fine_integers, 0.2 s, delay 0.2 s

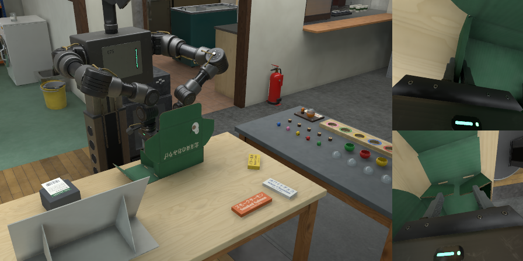R 454 -95 89, 0 1 -100, -100 10 0, 69. L 487 135 38, 41 -4 -91, -9 -100 0, 14. Base. Camera 1660 -911 916, -66 60 -44, 67 74 0
45377,-9502,8904,-21067,23214,63,6891,48721,13500,3774,30490,-1317,6638,1430,0,0,0

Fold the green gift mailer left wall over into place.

45406,-9610,8134,-21086,23297,53,6963,48861,13781,3374,30549,-1313,6547,1286,7,0,2
